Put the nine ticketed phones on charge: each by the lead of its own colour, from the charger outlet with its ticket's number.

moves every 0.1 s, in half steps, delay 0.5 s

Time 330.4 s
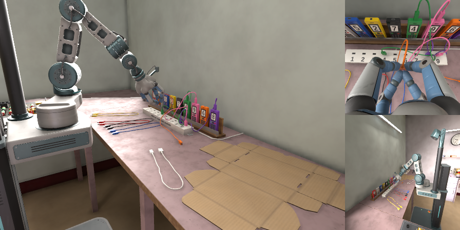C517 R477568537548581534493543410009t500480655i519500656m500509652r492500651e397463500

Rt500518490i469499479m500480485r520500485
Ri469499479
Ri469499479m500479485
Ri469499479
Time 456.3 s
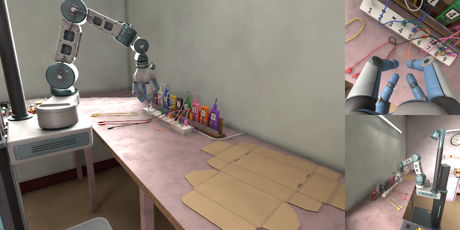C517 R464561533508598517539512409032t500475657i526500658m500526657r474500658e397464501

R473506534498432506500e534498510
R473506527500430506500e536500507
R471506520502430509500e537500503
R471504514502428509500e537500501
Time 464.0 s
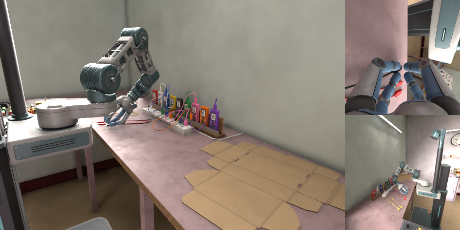C517 R415590526434565462425446539018t500480657i517500656m500518656r481500656e454490516

R474504525502532501500
R480508519500524500500
R488512511500516500500
R494516505
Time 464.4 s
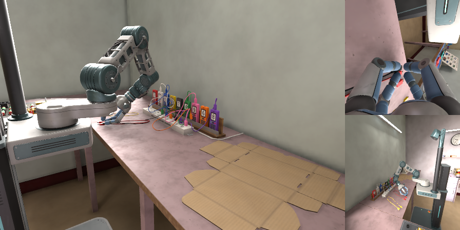C517 R408590533426565480438446557018t500480657i517500656m500517656r481500656e455489514

R498518501
R500518500
R500512500
R500508500
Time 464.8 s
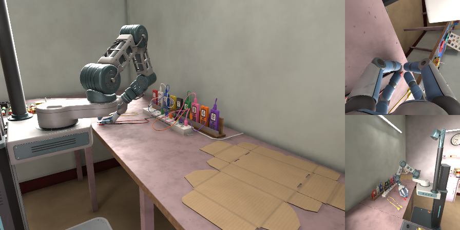C517 R403591538424565496451446568018t500480657i517500656m500517656r481500656e454488513

Rr500499501
hold
hold
Rt500509496i489500494m500489494r512499494
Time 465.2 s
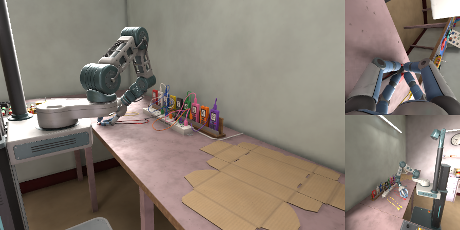C517 R403594538424564497452446569017t500481656i517500656m500517656r482500655e455490515

Rt500519489i473500482m500474483r527499483
R500502500t500529481i462500469m500462470r540499469
R501494498499500496500t500529480r540499468
R502480494500498492500t500528481r539499468
R507470490502498488500t500523485i475500480m500475480r534499475
R520462483501496482500t500518490i482500487m500481487r527499482
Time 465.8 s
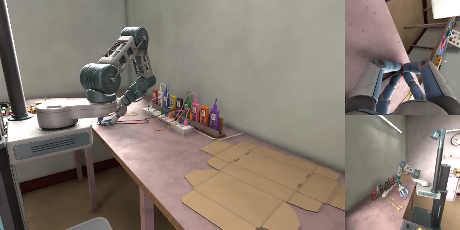C517 R403594538424565497452446569012t500482656i512500654m500513653r483500655e455490515

R531456474501494475500t500513494i489500493m500488493r520499489
R543452463500492471500r520499489
R553450455501490469500t500517491i484500489m500484489r525499485
R566452453502488465500t500521488i479500485m500479485r529499481
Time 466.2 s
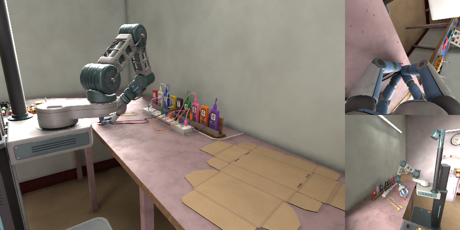C517 R403591538426568497449448569007t500483655i508500651m500509651r484500655e453487513

R574454455505486464500t500523485i475500481m500475481r533499476
R576456464505484464500t500526483i472500477m500472477r537499472
R574458476505484462500t500528481i469500473m500469473r540499467
R574458491505484462500r540499467
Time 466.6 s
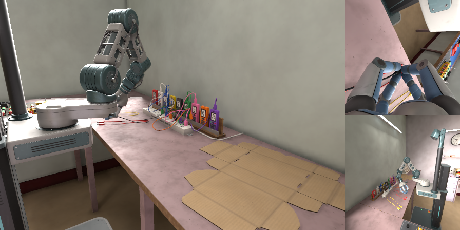C517 R411583531440580495438458566008t500482656i509500652m500510652r483500655e446474500

R573458499507486462500m500469474r540499468
R572458509507486462500r540499468
R571460515509486463500r540499468
R570464525511486464500r540499468
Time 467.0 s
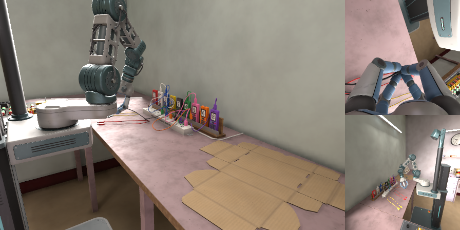C517 R427573523464593494423473558007t500483655i508500651m500509651r484500655e438464480

R571470536511486464500r540499468
R569476548511484464500r540499468
R568480558513484464500r540499468
R569486569515486465500r540499468
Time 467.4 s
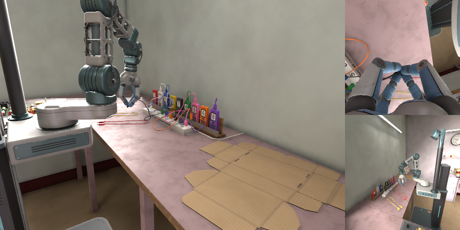C517 R443565523490599498413493548007t500483655i508500651m500509651r484500655e432462467

R568492579515486465500r540499468
R567496589517486465500r540499468
R565498591517486465500r540499468
R562500586516488467500r540498468
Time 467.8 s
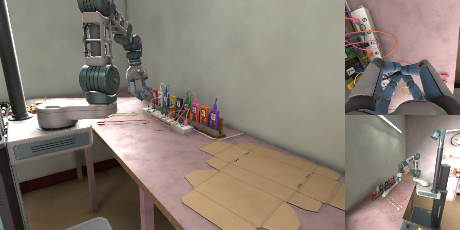C517 R459559532515599506409511539007t500483655i508500651m500509651r484500655e430461466

R555500579517488472500r540498468
R547500566515490477500r540498468
R537500551512492481500r540498468
R526500537508494486500r540498468
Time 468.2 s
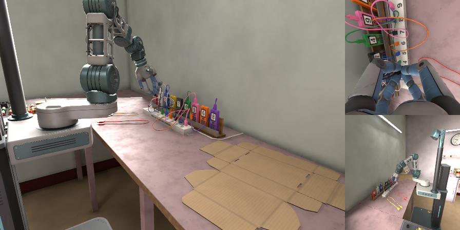C517 R473557548536591519410529532007t500483655i508500651m500509651r484500655e431462475

R516500524507496492500r540498467
R509500511t500525483i472500476m500472476r538498470
Rt501521488i478500484m500478484r531498478
Rt501519490i480500486m500480486r529498481
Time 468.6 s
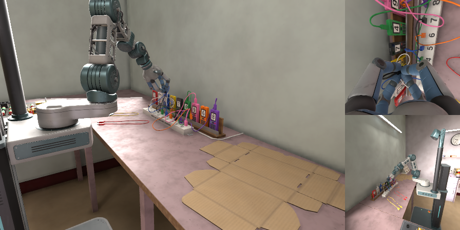C517 R485556564550581531414542529007t500483655i508500651m500509651r484500655e432465487

Rt501517491i483500488m500483488r526498483
Rt501513493i489500493m500489493r520498488
R508504500t501514493i488500492m500487492r521497488
R520506498t501515492i487500491r522497487
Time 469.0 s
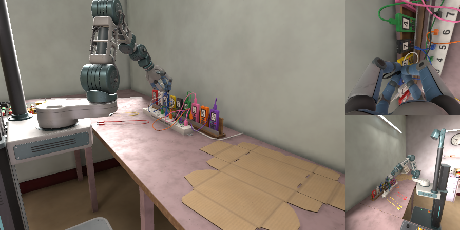C517 R488556568553577535416545529007t500483655i508500651m500509651r484500655e433466490

R535510496r522497487
R546512493r522497486
R553516491500502500500r522497486
R553514491t501515492r522497486
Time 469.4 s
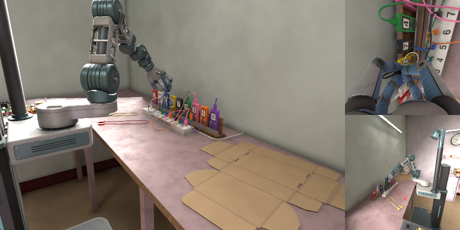C517 R488556568553577536416545529008t500482656i509500652m500510652r484500655e433466490

R542516494t501515492r522497486
R531516495t501515492r522497486
R515516498t501515492r522497487
R507514498t501515492r522497487
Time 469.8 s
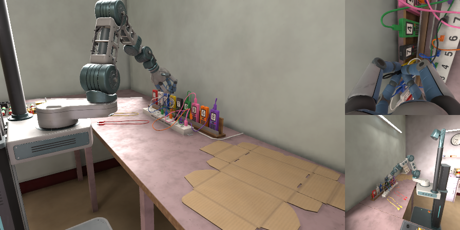C517 R496559567553577535416545529008t500482656i509500652m500510652r483500656e436467491

R500514500t501515492r522497486
R498516499t501515492r522497486
R498516499t501518490i482500487m500481487r527497482
R499516498t501522487i477500483m500476483r532497478
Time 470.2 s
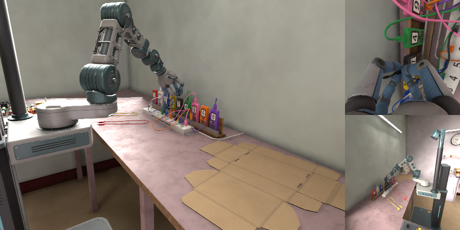C517 R504562566553577535416545530008t500482656i509500652m500510652r484500655e441469493

Rt501525484i473500478m500472478r536497473
Rt501528481i469500473m500469473r540497467
Rt501531478i466500468m500465468r543498462
Rt501532477i465500466m500464466r545498459
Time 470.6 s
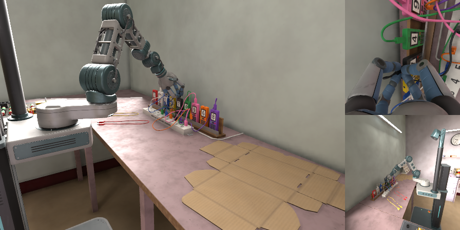C517 R505564566554576536416545530008t500482656i509500652m500510652r484500655e442470494

hold
R497518497
R495522496
R497522497
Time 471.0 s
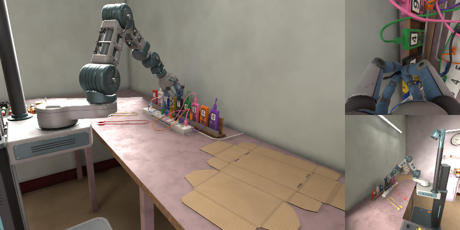C517 R505564566554576536416546530007t500483655i508500651m500509651r484500655e442470495

R499518498
hold
R498518499
hold
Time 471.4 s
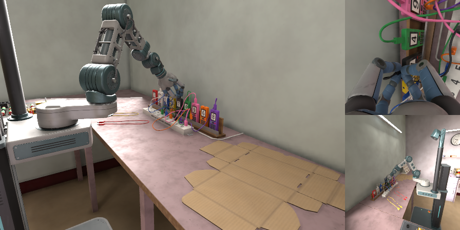C517 R504565566554576536416546530006t500483655i507500651m500509651r484500655e442470495

R497518497
hold
hold
R497520497497500503500
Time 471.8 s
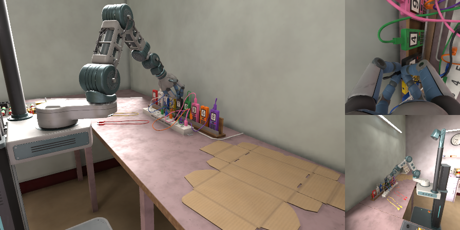C517 R505565566555575536417546531006t500483655i507500651m500509651r484500655e442471495

R497522497
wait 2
R496514499
R496508499
R496500499
R496494499
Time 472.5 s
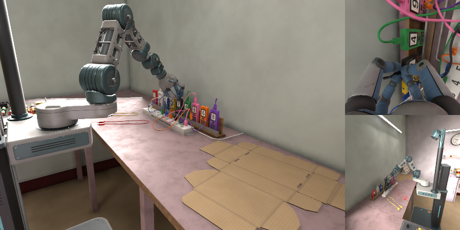C517 R505565566555575537417546531006t500483655i507500651m500509651r484500655e442471495

R498494499
R498494499
hold
hold
R496500499t500529480i468500471m500467471r542500464
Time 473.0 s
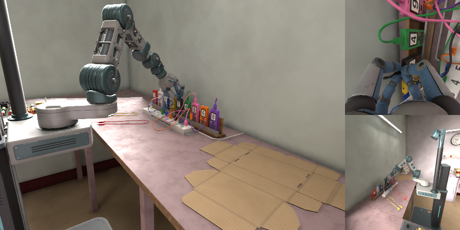C517 R505565566554576536416545530006t500483655i507500651m500509651r484500655e442470495

R496504499t500515491i485500489m500484489r525500484
Rt500498500i509500503m500507503r500500499
R495502496t500492502i518500506m500516506r491500502
R493500494t500492503r490500503
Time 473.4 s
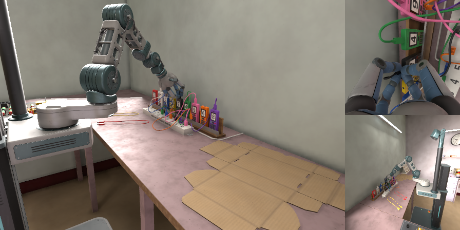C517 R505565566553577535416545530006t500483655i507500651m500509651r484500655e442470494

R488494490t500493502r490500502
R476484484t500497501r495500501
R464476474t500499500r499500500
R453472461498502501500t500501500
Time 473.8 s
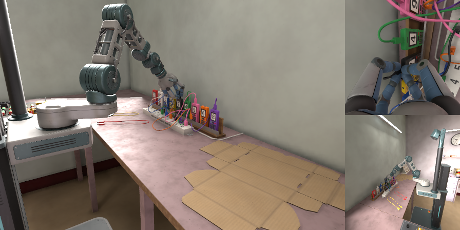C517 R504565566554577535416545530012t500481655i511500652m500512653r482500655e442470495

R449474447497504503500m500501500
R449482432496508507500t500501500r501500500
R454492417493512510500
R460502411493514510500
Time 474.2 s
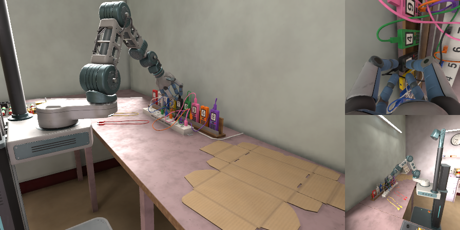C517 R500563563554577535416545530032t500473658i525500657m500524657r473500658e440469492

R466512412493516510500
R478530420493516510500e500498458
R490546428495514511500e510504474
R503558434495512511500e514508489
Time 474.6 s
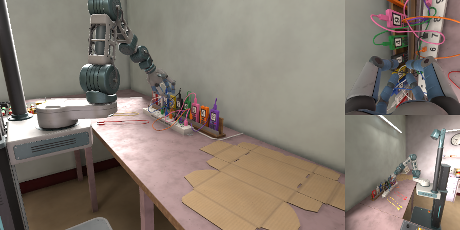C517 R490558551553579532416543533032t500474658i525500657m500525657r474500657e434464481

R507564442495512509500e516512503
R507566448498512508500e516516509
R507560450498512508500e515518507
R507546462498508506500
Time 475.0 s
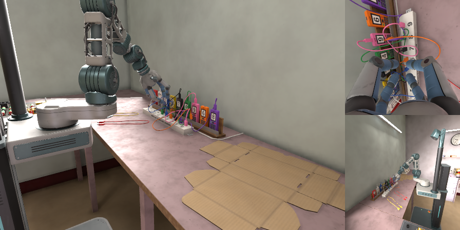C517 R484562533550584523417539540032t500474658i525500657m500525657r474500657e431462469

R505530476499504504500
R502514486
hold
hold
